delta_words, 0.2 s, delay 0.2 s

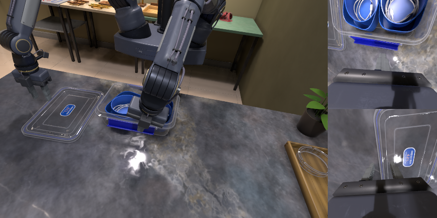R -458 496 582, 0 100 0, 99 0 -14, 46. L -37 451 403, -22 95 21, 96 25 -13, 0. Base. Camera 560, 6 67 74, 100 -8 0

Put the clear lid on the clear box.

R right 2 down 20 near 1 tipleft 1 B500500500
